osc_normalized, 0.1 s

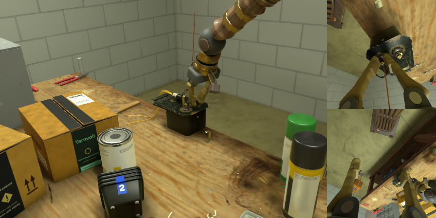R 363 21 379, 0 0 -100, 0 100 0, 100. L 562 297 99, 28 -23 -93, 63 78 0, 10. Camera 322 1119 468, 36 -83 -42, -93 -37 -6

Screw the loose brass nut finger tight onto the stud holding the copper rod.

[0.000, 0.000, 0.000, 0.000, 0.000, 0.000, -1.00, 0.003, 0.003, -0.001, -0.001, -0.005, 0.001, 0.49]
